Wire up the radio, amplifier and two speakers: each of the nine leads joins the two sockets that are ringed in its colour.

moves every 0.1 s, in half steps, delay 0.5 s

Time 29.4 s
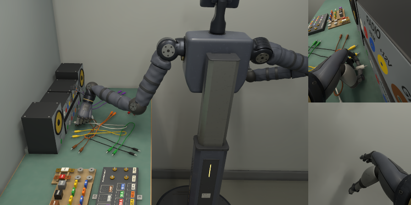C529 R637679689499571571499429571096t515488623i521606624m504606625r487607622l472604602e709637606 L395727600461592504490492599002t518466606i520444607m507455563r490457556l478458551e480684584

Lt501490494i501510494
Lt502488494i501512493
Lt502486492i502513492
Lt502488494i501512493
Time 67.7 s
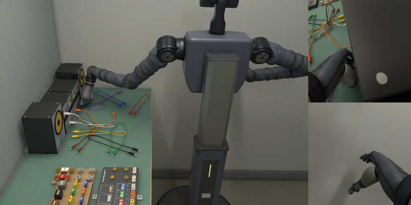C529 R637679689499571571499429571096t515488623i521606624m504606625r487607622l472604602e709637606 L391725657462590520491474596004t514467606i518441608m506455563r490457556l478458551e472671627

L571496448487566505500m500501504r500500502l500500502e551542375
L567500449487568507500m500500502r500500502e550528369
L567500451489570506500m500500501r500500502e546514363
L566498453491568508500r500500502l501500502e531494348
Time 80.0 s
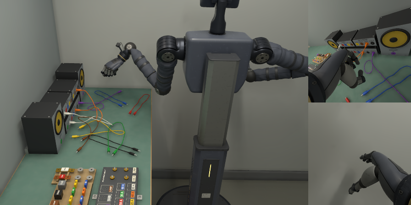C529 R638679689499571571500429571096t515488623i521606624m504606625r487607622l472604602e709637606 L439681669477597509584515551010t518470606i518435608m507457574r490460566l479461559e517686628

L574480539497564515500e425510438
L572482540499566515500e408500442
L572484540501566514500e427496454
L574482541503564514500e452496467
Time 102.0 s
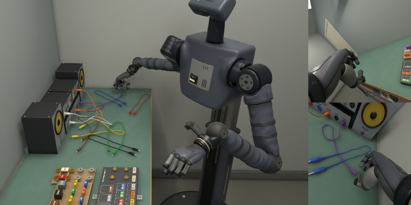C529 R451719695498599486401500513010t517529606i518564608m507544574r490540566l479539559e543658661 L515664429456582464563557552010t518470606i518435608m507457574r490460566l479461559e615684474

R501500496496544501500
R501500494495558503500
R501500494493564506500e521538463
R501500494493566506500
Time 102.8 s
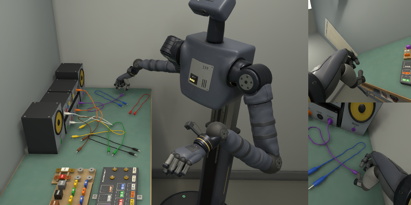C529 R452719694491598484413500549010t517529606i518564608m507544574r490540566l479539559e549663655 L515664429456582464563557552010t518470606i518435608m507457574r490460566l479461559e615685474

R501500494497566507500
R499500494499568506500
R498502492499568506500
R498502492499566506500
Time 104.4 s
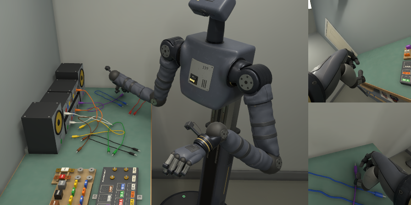C529 R450719689475592531578500562010t517529606i518564608m507544574r490540566l479539559e508690614 L514664429456582464563557552010t518470606i518435608m507457574r490460566l479461559e615685474

R495500495504548499500e424446500
R497500497502532500500e450460507
R500500498502518500500
hold
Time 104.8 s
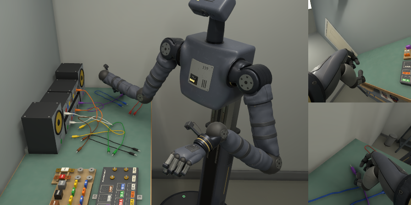C529 R450719689492590544599500516010t517529606i518564608m507544574r490540566l479539559e489684612 L514664429455582464563558552010t518470606i518435608m507457574r490460566l479461559e615685474

hold
hold
R503512512e495494503
R505526522e488486513
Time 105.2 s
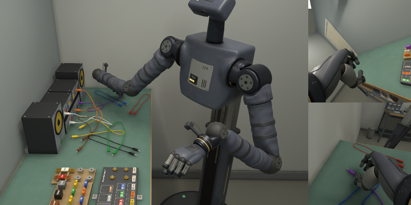C529 R450719688511588547598500478010t517529606i518564608m507544574r490540566l479539559e472672612 L514664429456582464563557552010t518470606i518435608m507457574r490460566l479461559e615685474

R504538528e493486526
R504544528e502488536
R505540522e505490534
R503532512e503492526
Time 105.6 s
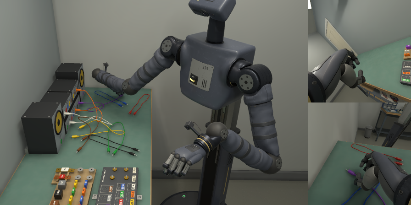C529 R450719688511587547597500477010t517529606i518564608m507544574r490540566l479539559e472672612 L514664429456582464563557552010t518470606i518435608m507457574r490460566l479461559e615685474

R503518503e503496512
hold
hold
Ri499501500
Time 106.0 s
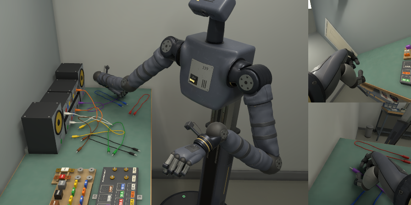C529 R451728694511587547597500477010t517529606i518564608m507544574r490540566l479539559e471668619 L514664429456582464563557552010t518470606i518435608m507457574r490460566l479461559e615685474

Rt500504500i500496500
R500506498t500505500
hold
Ri500495500
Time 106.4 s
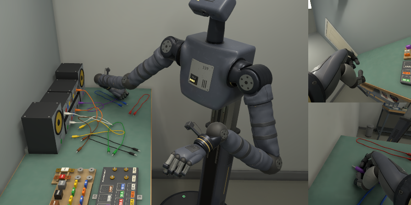C529 R451730695511587548597500477009t518529606i518564607m507544574r490540566l479539559e471668621 L515664428456582464563557552010t518470606i518435608m507457574r490460566l479461559e615685474

hold
Rt499502500i500496500
Rt500500499i501498499
Rt500507496i501492496m500500497r500501498l500500498
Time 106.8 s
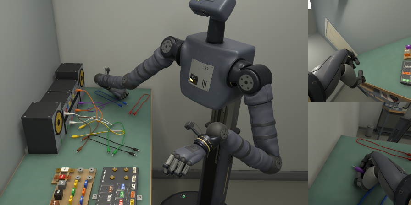C529 R451730695511587547597500477006t518532606i518562607m507544574r490540566l479539559e471668621 L515664429456582464563557552010t518470606i518435608m507457574r490460566l479461559e615685474

Rt501513492i503487492r500500497
Rt501515492i503485492m500500497r500500497l501500497
Rm500500497r500500497
Rm500500497r500500497l501501498
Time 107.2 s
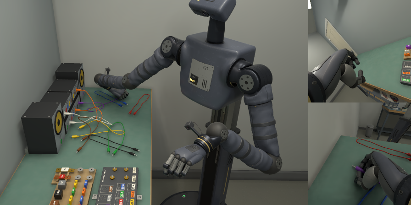C529 R451730695511587547597500477003t518534606i518560608m507544574r490540566l479539559e471668621 L515664429455582464563557552010t518470606i518435608m507457574r490460566l479461559e615685474

R500500498t502514493m500500497r500500497l501501498
R500478498m500500497r500500497l500500498
R495454497500496500500m500500497l500500498
R481446496500476500500t501510495i502489494m500500497r500501497l500500498
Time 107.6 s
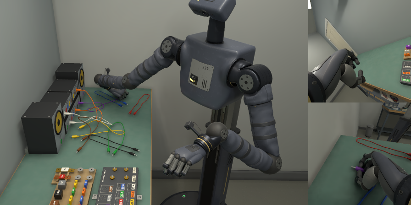C529 R451731695511587547597500477000t518536604i520558607m507544571r490540563l479539557e471668621 L514664429456582464563557552010t518470606i518435608m507457574r490460566l479461559e615685474

R464454495498454498500t501505498i501493497m500500497l500501498
R452472494497440497500l500501498
R446490495499434496500i501494497m500501498r499501499
R444500496499432496500t501507497i502492496l500501499
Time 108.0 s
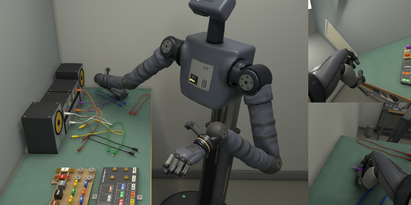C529 R451729695511588547597500477000t517536605i518558607m507544567r490540560l479540554e471668620 L514664429456582464563558552010t518470606i518435608m507457574r490460566l479461559e615685474

R444498498499432496500t501506497i502493496r500501499
R444498498499432496500r500501499
R446498495501432496500r500501499
R444498496501432496500t501507497i500492495
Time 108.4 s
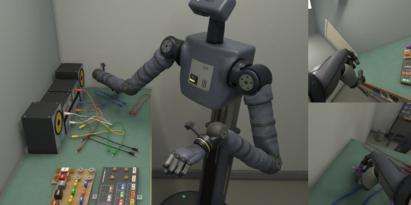C529 R442720693495588547599498513000t517536605i518558608m507544563r490541557l478541552e474675609 L515664429456582464563557552010t518470606i518435608m507457574r490460566l479461559e615685474

R444498498501432496500t501509496i501490494
R444498498501432496500t502511495i502489494
R444500498502432498500t502512494i503488493
R440508498502434498500t502514493i502486491
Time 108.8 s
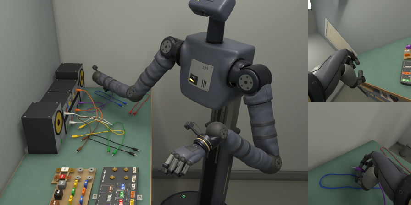C529 R429719693476589538580496560001t518536605i520558608m507545562r490542556l478542551e481681605 L514664429456582464563557552010t518470606i518435608m507457574r490460566l479461559e615685474

R438516499502442498500t502514492
R447530501502464500500t504516491i497486491
R462538502500484500500
R482528500
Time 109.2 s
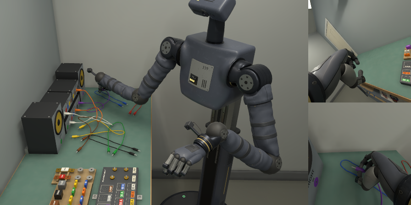C529 R416719691463590523540493592001t518536605i521558608m507545562r490543556l478542551e488684607 L514664429456582464563557552010t518470606i518435608m507457574r490460566l479461559e615685474

R494508499
Rt503514493i503486492
Rt502510496i502490495
R500500500t501507497i501493497
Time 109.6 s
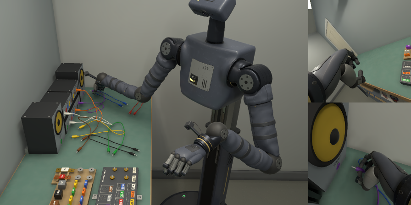C529 R404724690459591511505491599000t517536605i519557607m507545562r490543556l478542551e488682614 L515664429455582464563558552010t518470606i518435608m507457574r490460566l479461559e615685474

R488502501500498498500
R474502502501494494500
R468500503500492492500
R471500500498494492500
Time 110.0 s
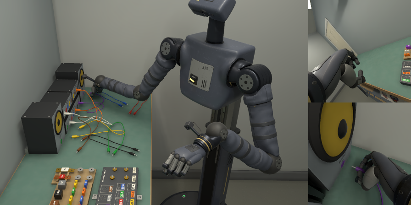C529 R402726690459591510504491600000t518536605i518557607m507545562r490543556l478542551e487682614 L515664429456582464563557552010t518470606i518435608m507457574r490460566l479461559e615685474

R480500500
R488500501
R494500499
R494498499
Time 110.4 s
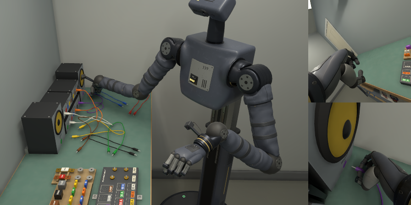C529 R398727690461592509501491600001t518535606i518558608m507545562r490543556l478542551e483679617 L514664429456582464563557552010t518470606i518435608m507457574r490460566l479461559e615685474

Rt502508497i502491495
Rt502510496i502490494
Rt503512495i503488493
Rt503513494i503487492
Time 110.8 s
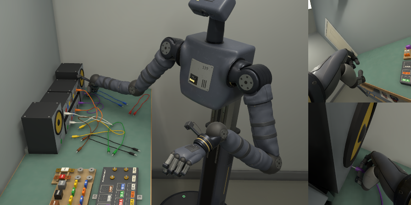C529 R394727690464593507499492600001t517535606i518558608m507545562r490543556l478542551e480676618 L514664429456582464563557552010t518470606i518435608m507457574r490460566l479461559e615685474

Rt503514492i501485490
Rt503515491i499483487
R506500499t503511494i502488493r500501500
R511502502t503507497i502493496
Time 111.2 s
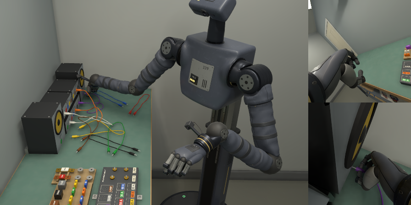C529 R394727690464593508500492600000t517536605i519557608m507545562r490543556l478542551e480676618 L515664429455582464563558552010t518470606i518435608m507457574r490460566l479461559e615685474

R509504504
R503504503t502507497
R498502500t501507497i501492495
R494498499
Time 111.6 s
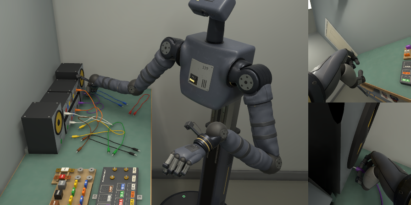C529 R394727690463593508499492600000t517536605i518557608m507545562r490543556l478542551e480676618 L514664429456582464563557552010t518470606i518435608m507457574r490460566l479461559e615685474

R494498499
R494500501
R494500501t502509496i501490494
Rt502510495i501489493
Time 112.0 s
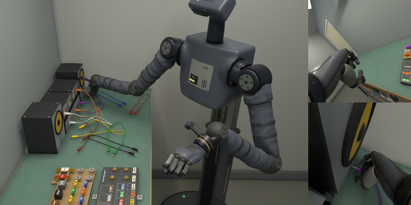C529 R395728691464593507499492600001t518536606i520558608m507545562r490543556l478542551e480676618 L515664429456582464563558552010t518470606i518435608m507457574r490460566l479461559e615685474

Rt503512494i502488492
Rt504514493i503486492
Rt504516491i503484490
R502498500
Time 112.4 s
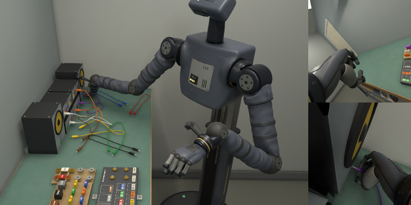C529 R394727691464593508499492600001t517536606i519558608m507545562r490543556l478542551e480676619 L515664429455582464563558552010t518470606i518435608m507457574r490460566l479461559e615685474

R505498497
R505496495
R503492495t502511495i501488493
R500494498t502507497i500492495
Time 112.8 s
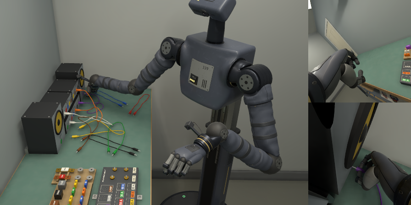C529 R394727691464593508499492600000t517536605i519557607m507545562r490543556l478542551e480676619 L515664429455582464563558552010t518470606i518435608m507457574r490460566l479461559e615685474

R496498499
R492500502
R492500500i502492496
hold
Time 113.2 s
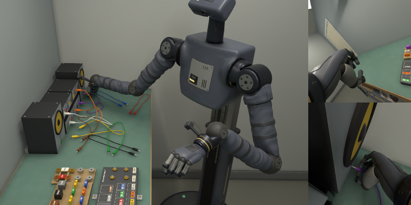C529 R395727690463593507499492600000t518536605i520557608m507545562r490543556l478542551e481677618 L514664429456582464563557552010t518470606i518435608m507457574r490460566l479461559e615685474

hold
Rt502509496i501491494
Rt502507497i501492495
R498500500t502509496i502490494
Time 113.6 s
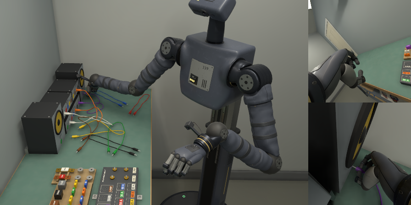C529 R394726690464593507499492600001t518535606i518557608m507545562r490543556l478542551e479676618 L514664429456582464563557552010t518470606i518435608m507457574r490460566l479461559e615685474

R492500502t502513494i502488493
R484500501t503516491i503484489
R478500501t503519489i503482487
R475500499t505521487i505480485
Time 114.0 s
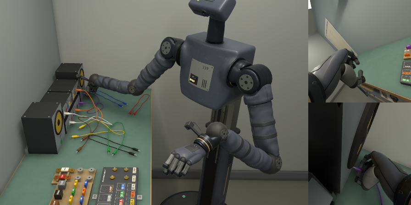C529 R394726690464593508499492600001t518535606i519557608m507545562r490543556l478542551e479676618 L515664429456582464563557552010t518470606i518435608m507457574r490460566l479461559e615685474

R478500501t505524484i505478483
R474500502t507526482i506476480
R471500500t506527481i506475480
R471500498 L494500501
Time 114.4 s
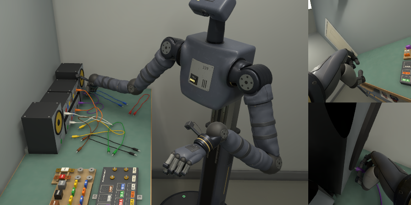C529 R393726690464593507500492600000t517536605i518557608m507545562r490543556l478542551e478675619 L515664429455582464563558552010t518470606i518435608m507457574r490460566l479461559e615685474

R473500500
hold
hold
hold
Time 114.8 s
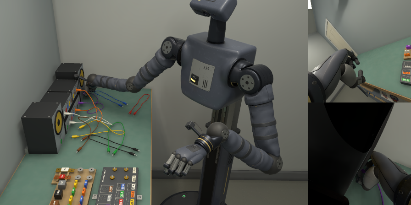C529 R390726690464593507500492600000t515536605i518557607m507545562r490543556l478542551e475672620 L515663429455582464563558552010t518470606i518435608m507457574r490460566l479461559e615685474

R484500501t507525483i506475481
R494500501t504513493i503486492
R506500501500500500500t500499500i500499500 L492502502
R506500501t500498500i500501500
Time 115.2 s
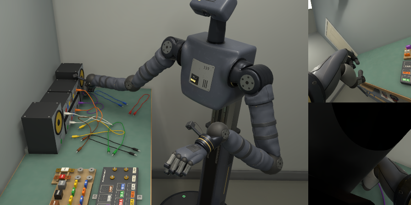C529 R389726690464593508500492600000t514537605i518558608m507545562r490543556l478542551e474671620 L516663429455582464563558552010t518470606i518435608m507457574r490460566l479461559e615685474

R506498499t500497501i500503500
R518482496t500496500i500503499
R536464496t500495500i499505499m500499503r500498502l500499502 L500500500
R561454489500496500500t502497500m500498507r500499503l500499503
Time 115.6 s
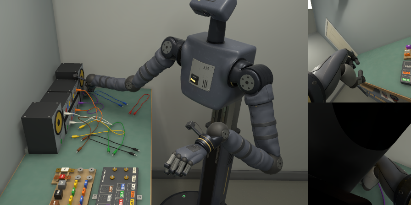C529 R389726690463593508500492600000t514537605i518558608m507545562r490543556l478542551e476673619 L515663429455582464563558552010t518470606i518435608m507457574r490460566l479461559e616685474

R579452477500490500500t503498501m500498508r500498507l501498506
R579466446498470500500m500500506r500500505l500499504
R567486412498450502500m499501505r500499503l500500503e614554478
R559498393498438502500r500500502l500500502
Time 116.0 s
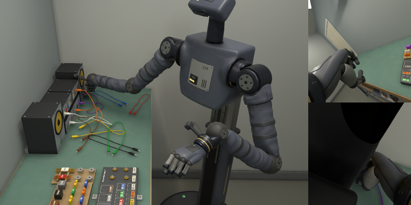C529 R392723690464593508500492600006t514532606i518561608m507545563r490543556l478542551e479676617 L515664429456582463563557552010t518470606i518435608m507457574r490460566l479461559e615685474

R556500390496436501500r500500502 L502498500
R554500390494436501500m500500501r500500502
R554502390494434501500l501500501 L500500500
R554502390496434501500r500499501
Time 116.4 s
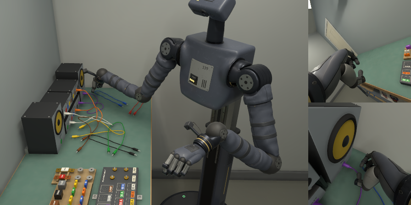C529 R406715684463593503490492599009t517530606i517565608m507543571r490541562l478540556e492685611 L514664429456582464563557552010t518470606i518435608m507457574r490460566l479461559e615685474

R554502390494436501500r500499501
R554502388494436501500l500499501
R554500388494436499500
R554500390494436499500e562466562
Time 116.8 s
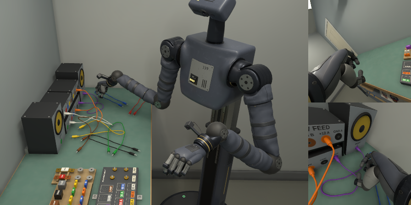C529 R418714660464592485447493584010t517530606i517565608m506544574r490541564l478540558e518692610 L515663429456582464563557552010t518470606i518435608m507457574r490460566l479461559e615685474

R554500390494434499500e556446600
R554502390496434499500e534428628
R556502388495436497500e506426623
R556504388495436495500e482448586
